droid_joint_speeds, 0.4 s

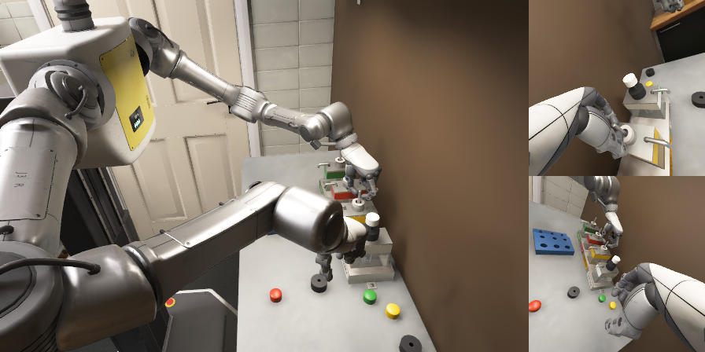R joints 31 83 -47 124 74 -41 5, 550 -343 1099, 0 0 -100, 71 71 1, 42, tips 14 21 134, 26 79 135, 7 80 136, -11 43 71. L joints 46 20 -50 87 42 -60 11, 688 -37 1015, 2 -5 -100, -65 76 -5, 4, tips 18 -37 122, 19 -65 123, 7 -49 68, -12 -47 60. Torso joints 922. Base. Camera 431 -769 1615, -1 82 -57, 100 -3 -7

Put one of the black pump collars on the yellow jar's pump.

[-0.19, 0.06, -0.02, 0.05, -0.10, 0.16, -0.03, 0.49, -0.001, -0.013, 0.000, 0.000, 0.015, 0.000, 0.000, 0.015, 0.001, 0.000, 0.000, 0.000, 0.05, 0.06, 0.05, 0.16, 0.05, -0.15, 0.06, 0.94, 0.000, 0.003, 0.000, 0.001, -0.003, 0.000, 0.000, 0.003, 0.026, 0.001, 0.005, 0.020, 0.000, 0.000, 0.000, 0.000]
